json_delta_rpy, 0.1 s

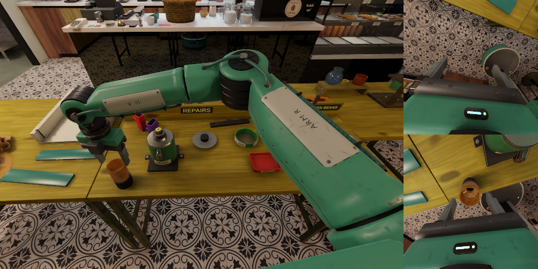R 519 205 131, -2 0 -100, -28 -96 0, 72. L 379 570 274, 0 0 -100, 0 -100 0, 110. Base. Head -10 44. Camera 135 -10 576, 71 -13 -70, -17 -99 0

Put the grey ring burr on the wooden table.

{"right": {"position": {"x": 4.5, "y": -7.5, "z": 14.8}, "rotation": {"roll": 0.1, "pitch": -0.3, "yaw": -4.5}, "grip": 0.54}}
